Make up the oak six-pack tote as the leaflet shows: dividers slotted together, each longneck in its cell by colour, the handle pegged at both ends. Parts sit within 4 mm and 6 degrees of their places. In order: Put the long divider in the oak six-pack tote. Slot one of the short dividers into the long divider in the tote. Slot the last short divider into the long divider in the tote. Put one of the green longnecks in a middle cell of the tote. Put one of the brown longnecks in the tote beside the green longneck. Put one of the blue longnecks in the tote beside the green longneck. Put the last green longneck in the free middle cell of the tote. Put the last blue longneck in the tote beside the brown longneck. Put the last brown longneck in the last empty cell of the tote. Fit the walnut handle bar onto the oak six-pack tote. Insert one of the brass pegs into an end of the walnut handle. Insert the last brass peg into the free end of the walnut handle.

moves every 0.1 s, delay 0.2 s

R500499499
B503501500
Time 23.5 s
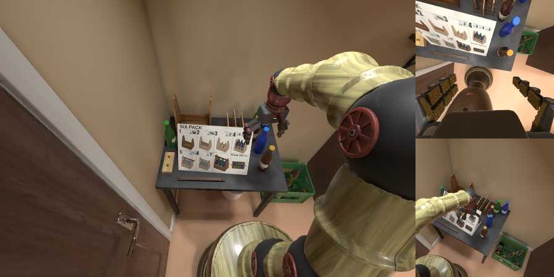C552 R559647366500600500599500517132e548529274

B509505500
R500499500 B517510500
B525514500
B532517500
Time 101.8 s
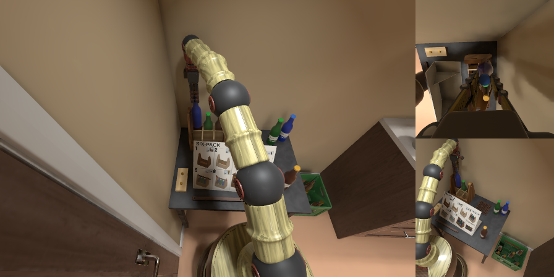C552 R486658444500600500503500600029e518579343

hold
R500501498
R500506498500500501500
R501509498
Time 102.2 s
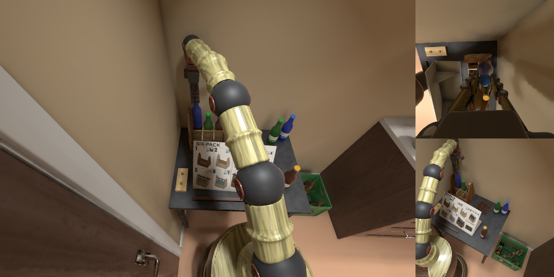C552 R486658444500600500503500600029e518579343

R502509498
R502515498
R501521498
R501528498
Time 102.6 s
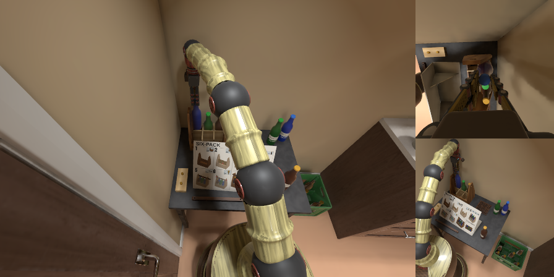C552 R485664444499600500503500600029e518580344

R502533498
R502534498
R502529498
R501521498
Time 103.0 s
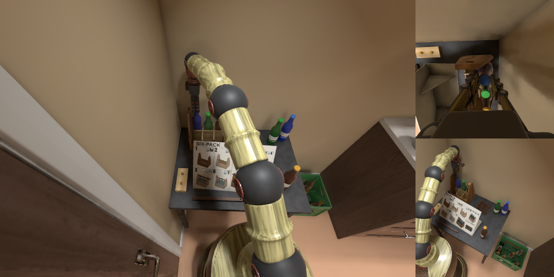C552 R485678444499600500503500600029e517583345

R501514498500500500517
R501506499
R502500498
hold
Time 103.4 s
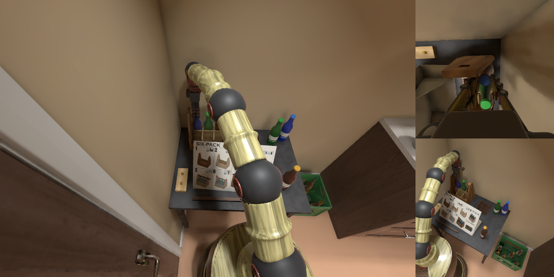C552 R485688444499600500503500600029e517588347

hold
hold
hold
hold
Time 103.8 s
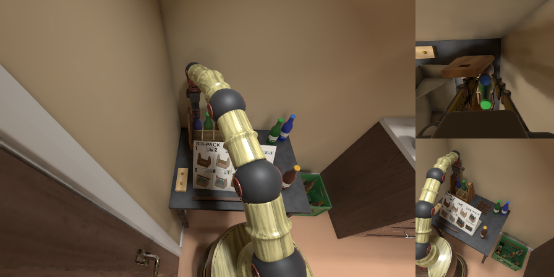C552 R485688445499600500503500600042e516588348

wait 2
R501486499
R502475499
R506466498
R513466497500500500503
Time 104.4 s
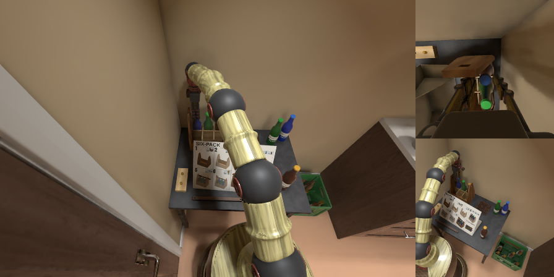C552 R485687444499600499503501600046e517588347

R526469498
R538475497499500500506
R546479496
R549480496500500500507
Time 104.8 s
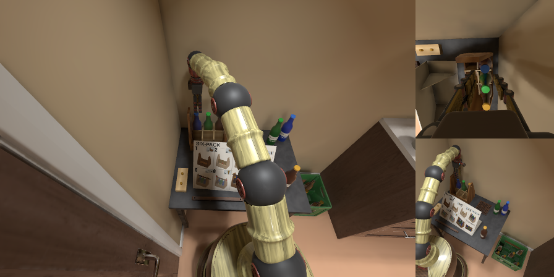C552 R491673444499600500503500600046e520580345

R551481496
R551482495
R552486495
R553491496
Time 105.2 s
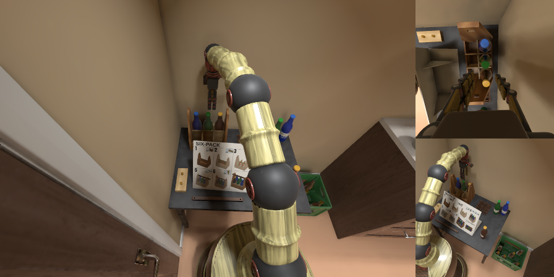C552 R511665443499600500503500600054e530572341

R553495496
R553497495500500499505
R553500494
R553501494
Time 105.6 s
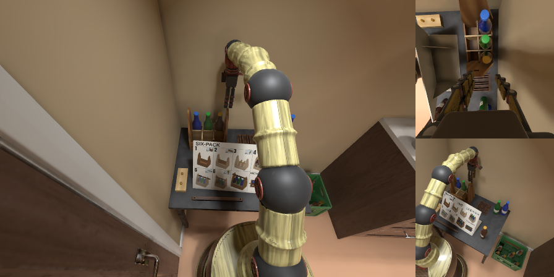C552 R533661441499600500503500600054e540567339

R553502494
R552503495500500500505
R552503495
R552503495500500499496
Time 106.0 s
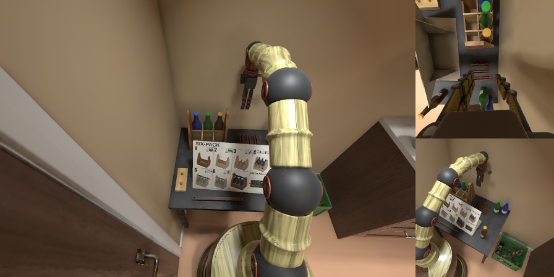C552 R556662439499600500503500600056e550566337

R552503494
R551504494
R550507493500500499507
R549511493
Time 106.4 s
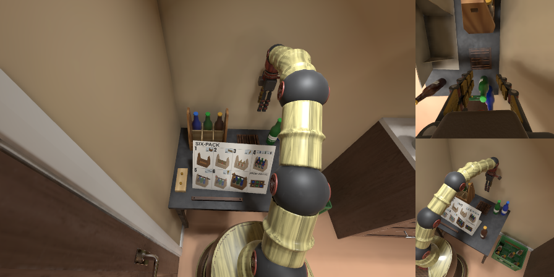C552 R578665438499600500503500600059e561568337

R547515493
R543517493
R532520493
R520520495
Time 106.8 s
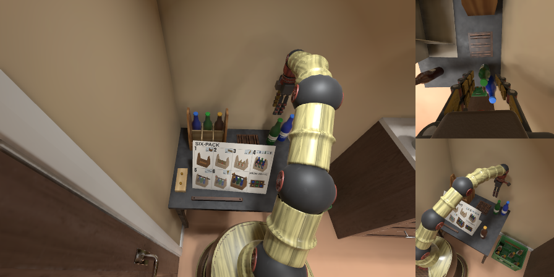C552 R600670435499600499503501600056e571572338

R509517496
R502511498
R499505498
R499502498
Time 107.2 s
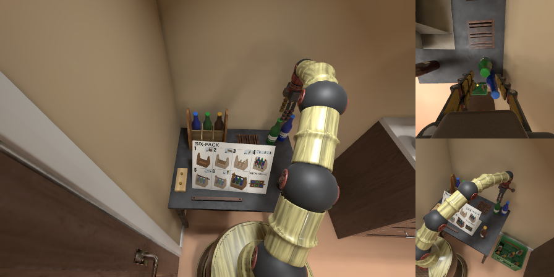C552 R610679433499600499503501600056e576577339

hold
hold
R499498499
hold
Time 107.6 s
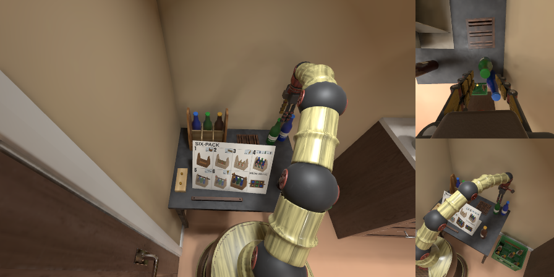C552 R611681433500600499503501600056e576577339

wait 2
R498498499
R497497498
R497497498
hold
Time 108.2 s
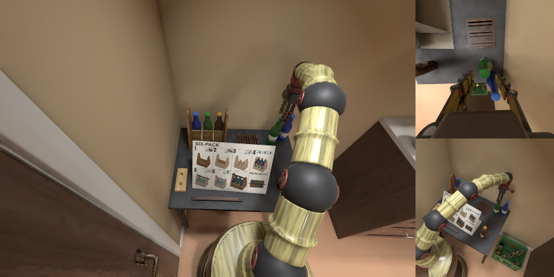C552 R610682433500600500503500600056e576577340

hold
R499498499
R499499499
R499505499501500500500
R499511499
R499515499
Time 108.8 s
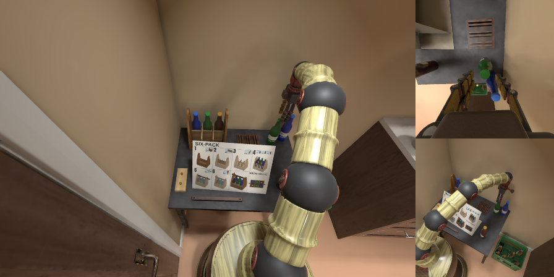C552 R610681433500600500503500600056e576577340

R499515499500501500478
R499513498
R499509498501500500500
R499504498
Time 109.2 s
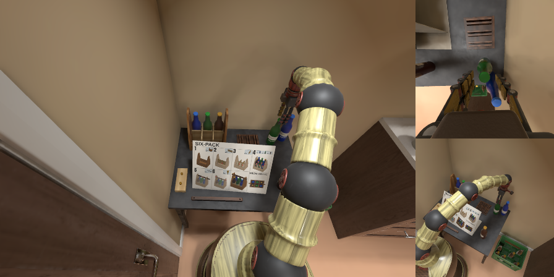C552 R610688434500600500504500600056e576580341

hold
hold
R499498499500500500460
R499498499
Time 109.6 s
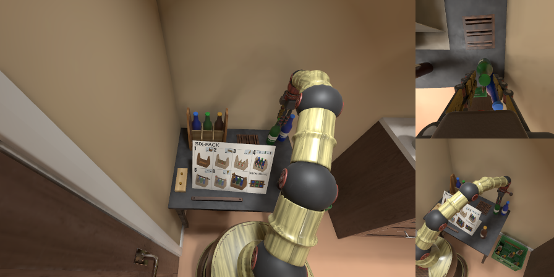C552 R610691434500600501504499600040e577581341

hold
hold
hold
hold
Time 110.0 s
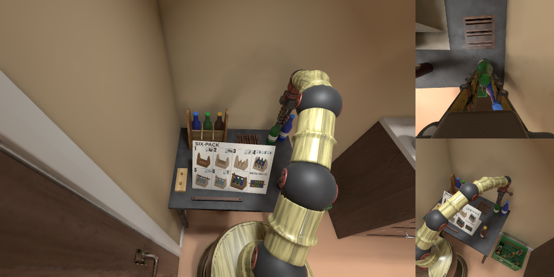C552 R610691434500600501504499600029e577581341

hold
hold
R499485498
R499471498
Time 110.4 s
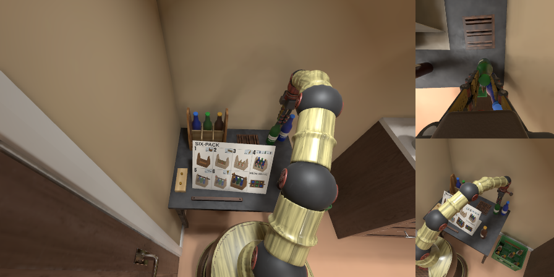C552 R610691434500600501504499600029e577581341

R497454500
R491447498
R479447498
R468453498
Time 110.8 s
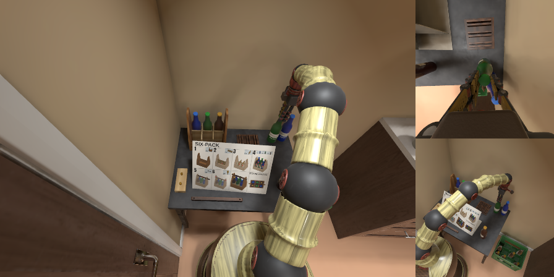C552 R609682433499600500504500600028e575577338

R461457498
R459457497
R459457497
R460456497
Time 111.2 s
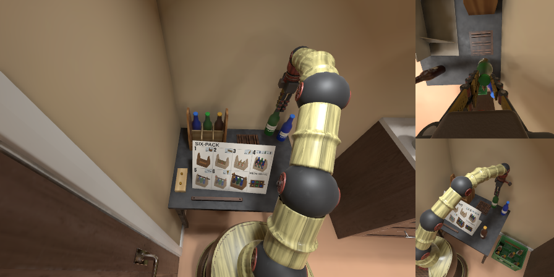C552 R597662433500600501504499600028e568566334

R460456497
R459457497
R458458496
R458458496
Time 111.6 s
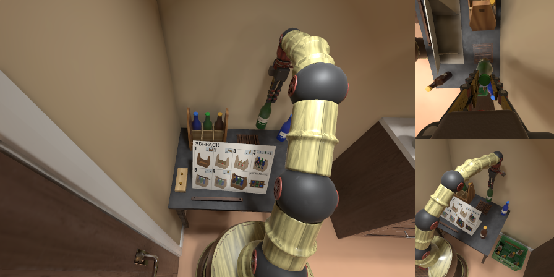C552 R581645432500600500504500600028e560558329

R458459495
R458459494
R457458493
R457461492
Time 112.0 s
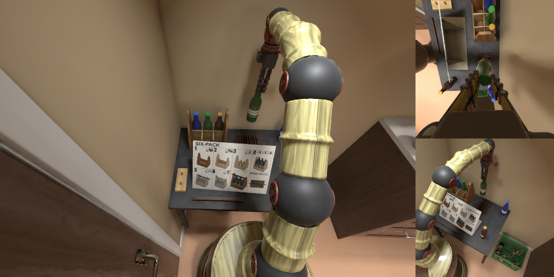C552 R563628431500600500504500600028e552553325

R455465492
R453469492
R449480493
R446492494
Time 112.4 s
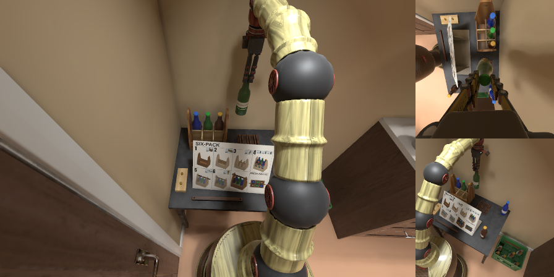C552 R544613428500600500504500600028e545549322

R446505495
R449515496
R455527497
R462534497
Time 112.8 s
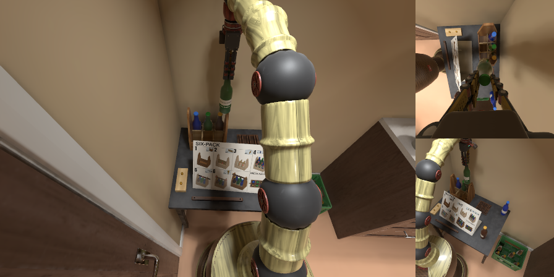C552 R522609427500600501504499600028e536548321

R473542497
R483547497
R493551498
R499551498
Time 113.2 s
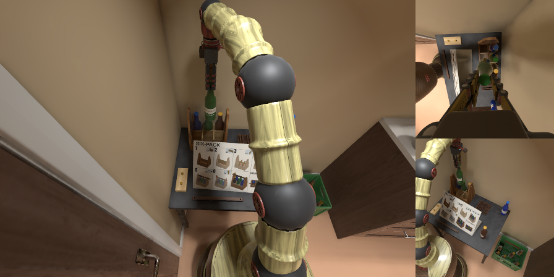C552 R505625426500600501504499600028e530551322

R502548498
R503540498
R503527499
R502515499
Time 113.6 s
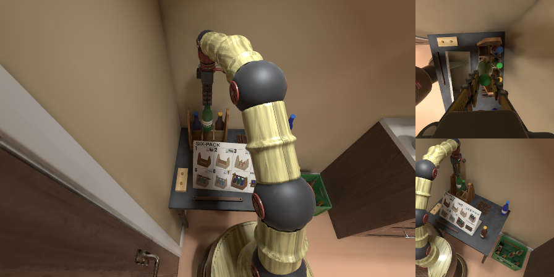C552 R502648426499600501504499600028e528555325

R502506498
R502502498
hold
hold
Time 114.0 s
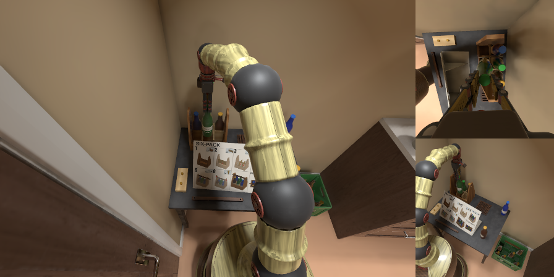C552 R502658426500600501504499600028e527558326

hold
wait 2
R503497499
hold
R503497499
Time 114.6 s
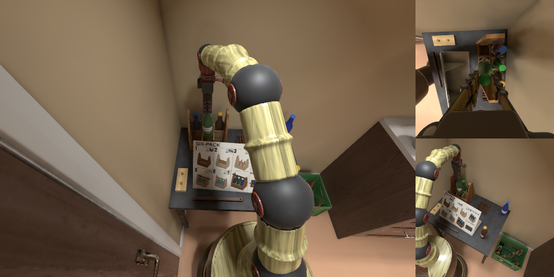C552 R502658426500600501504499600028e527558327

hold
hold
R501501499
R501506499
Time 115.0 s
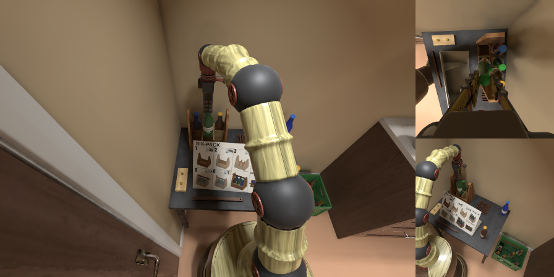C552 R503659426500600501504499600028e527558327

R501509499500499500500
R501509499
R501514499
R502521498
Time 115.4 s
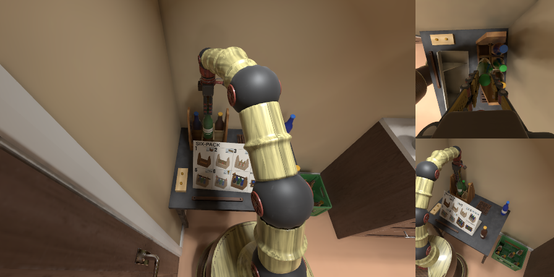C552 R502663426500600501503499600028e527559328

R502528498
R502532499
R501533499
R501531498
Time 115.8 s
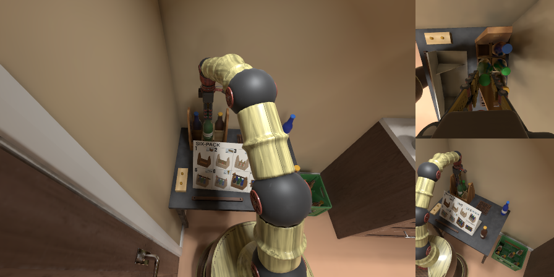C552 R503674426500600501503499600028e527562330

R501522498
R502514499500500500517
R502505499
hold
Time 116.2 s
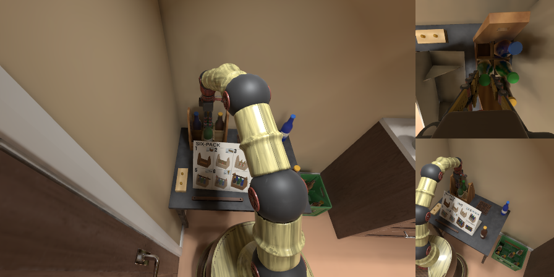C552 R503687426500600501503499600028e526568334

hold
hold
hold
hold
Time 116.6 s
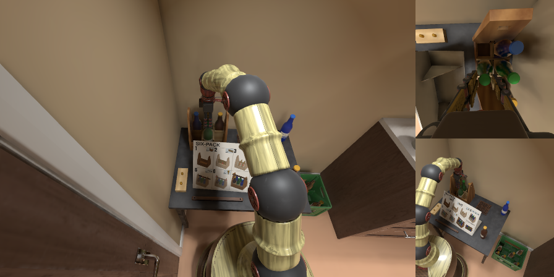C552 R503688426500600501503499600041e525569335

R501499499
hold
hold
R501487498
R502473499
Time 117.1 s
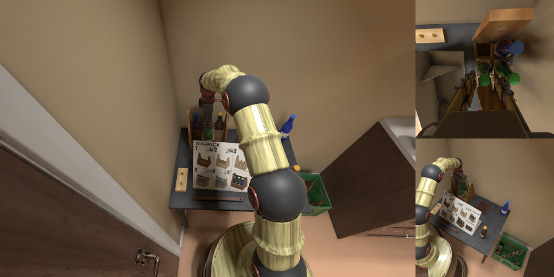C552 R503688426500600501503499600046e525569335

R505459500
R511453500500500500505
R522456502
R534466504
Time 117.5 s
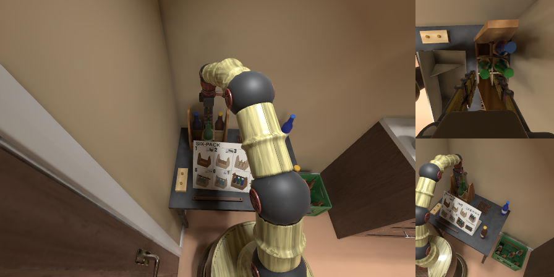C552 R504676426500600501503499600046e527565332

R545479506
R551487507499500500504
R553494506
R554495506
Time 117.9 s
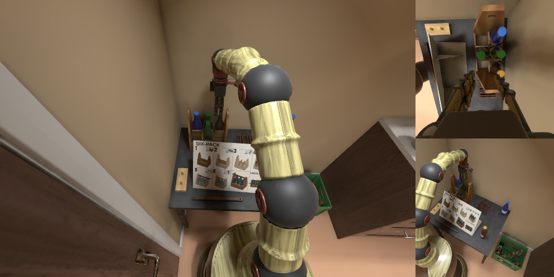C552 R519664429499600501503499600052e533559329

R554496505
R554497506
R554498506
R554499506500500499505
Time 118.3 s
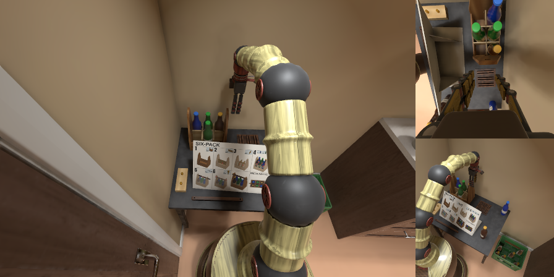C552 R542662431499600500503500600053e543559330

R553500505
R553501505
R553502505
R552502504501501499505
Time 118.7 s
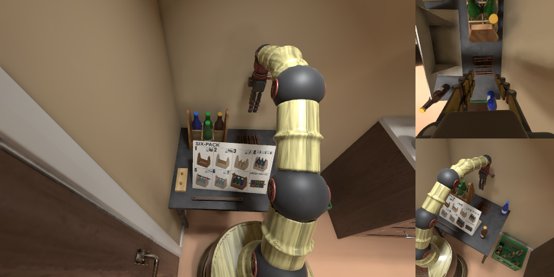C552 R565663434499600500503500600053e553562333

R552502504
R552501505500500500500
R552503505
R552503505
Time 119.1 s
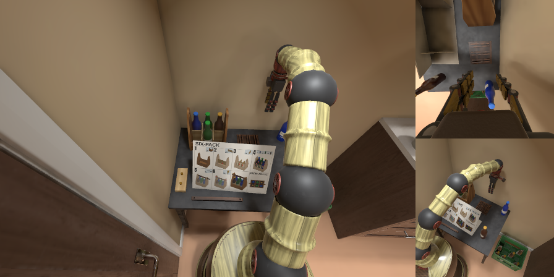C552 R588664437500600500503500600058e563567336

R551505504
R551507503501500499503
R549514502501500499503
R545518503501500499503
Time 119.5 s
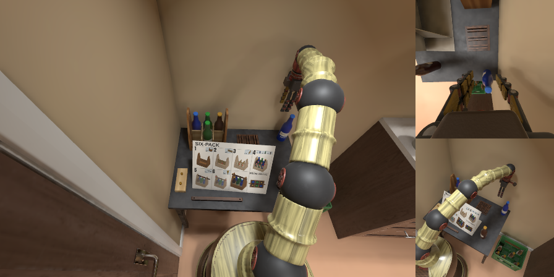C552 R611667439499600500503500600058e575577341

R534522502500500499503
R522522501500500499503
R510518499501500499495
R502511498501500499500
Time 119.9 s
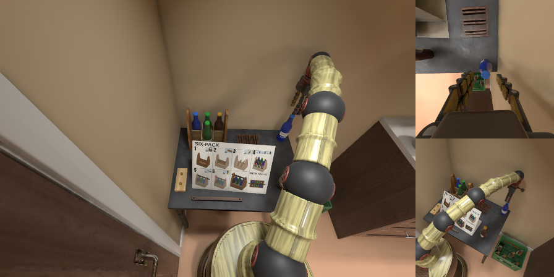C552 R628676440499600499503501600062e585590345

R499505497
R498502498500500499505
R499500499
hold
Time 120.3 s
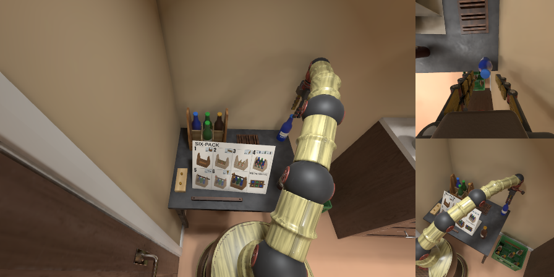C552 R630681440500600500503500600056e587593346

hold
hold
hold
hold
hold
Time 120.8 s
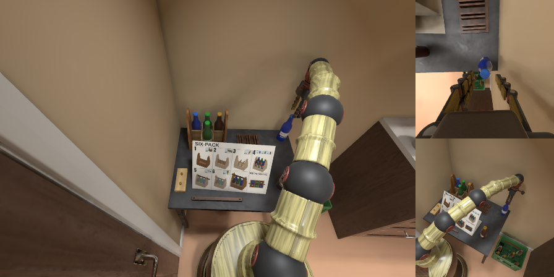C552 R630681441500600500503500600056e587593346

R498498498
R497498497
R496498497
hold
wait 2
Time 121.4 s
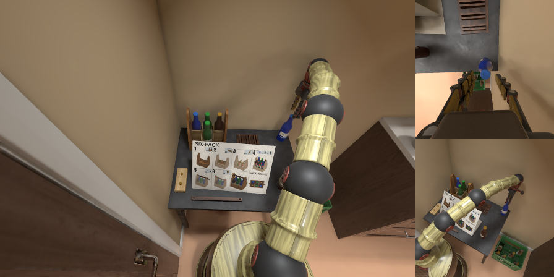C552 R630682440500600500503500600056e586593346

R500505499
R500511499501500501500
R499515499
R499514499501500500478
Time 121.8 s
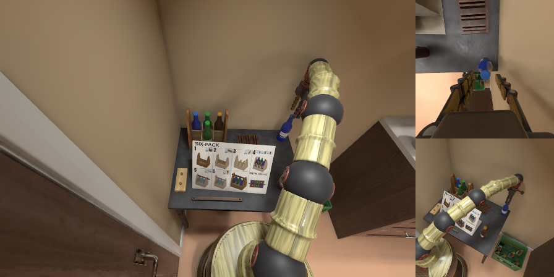C552 R630682441500600500503500600056e587593346

R499512499
R498509498500500500500
R499504498
R499500498
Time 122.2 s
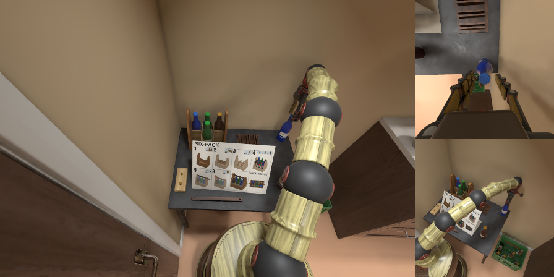C552 R630690441500600500503500600056e587596346

hold
R499498498500500500460
R499498498500500500463
hold
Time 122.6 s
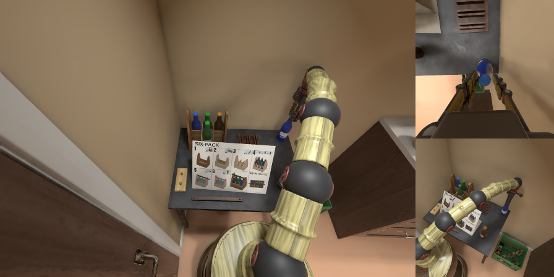C552 R630691441499600500503500600037e587597347

hold
hold
hold
hold
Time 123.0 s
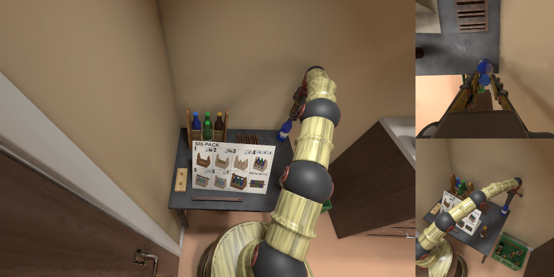C552 R630691441499600500503500600029e587597347

hold
R499486498
R498472498
R497456499
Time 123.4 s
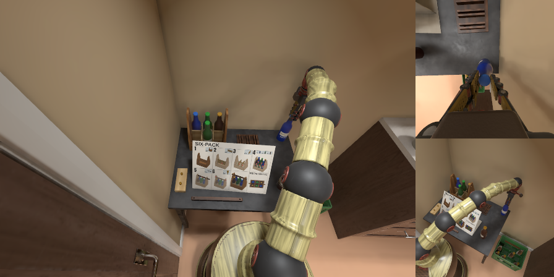C552 R630691441499600500503500600029e587597347

R492448497
R480451495
R467458494
R459463493
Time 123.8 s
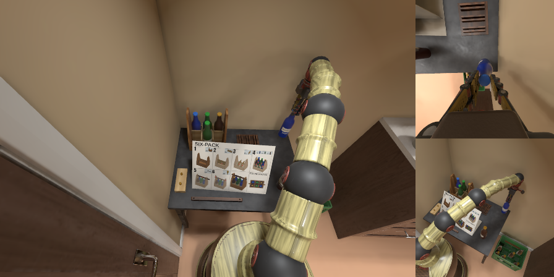C552 R628677440499600500503500600029e585590344

R456462493
R456462492
R456463492
R457463492
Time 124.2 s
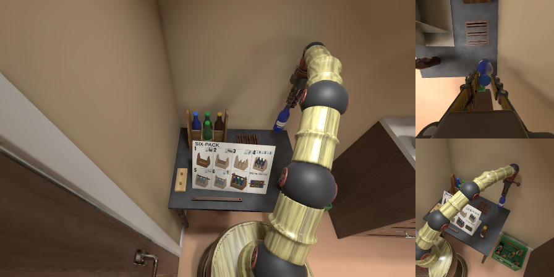C552 R613661438500600500503500600029e577576339

R456463492
R456462492
R456462492
R456463493
